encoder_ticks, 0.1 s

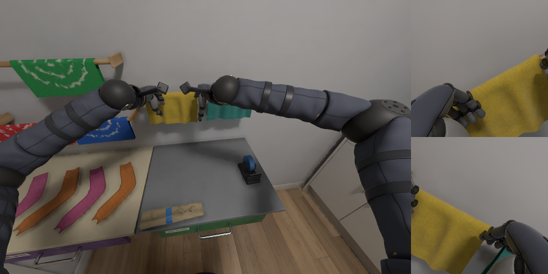R joints 103 24 -90 96 47 -59 80, 652 27 1146, 37 28 -88, 90 13 42, 96, tips 16 -12 123, 21 104 125, 4 106 125, -13 106 121, -27 101 104. L joints 82 47 -62 110 40 -75 68, 640 178 1146, 44 -16 -88, -90 -13 -42, 40, tips 15 -20 124, 21 -74 125, 4 -74 125, -12 -75 122, -28 -77 109. Torso joints 680. Base. Head 0 39. Camera 139 -1 1402, 78 0 -63, 0 -100 0
3216,2324,1022,3137,2580,1379,2957,96,16,-12,123,21,104,125,4,106,125,-13,106,121,-27,101,104,2976,2584,1340,3303,2501,1191,2824,40,15,-20,124,21,-74,125,4,-74,125,-12,-75,122,-28,-77,109,680,0,0,2048,2047,2492

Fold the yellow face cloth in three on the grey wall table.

3216,2323,1022,3134,2581,1380,2956,96,15,-12,123,21,106,124,4,106,125,-13,106,121,-28,104,102,2976,2583,1339,3302,2501,1192,2824,40,15,-20,124,21,-74,125,4,-75,125,-12,-75,122,-28,-77,109,680,0,0,2048,2047,2492
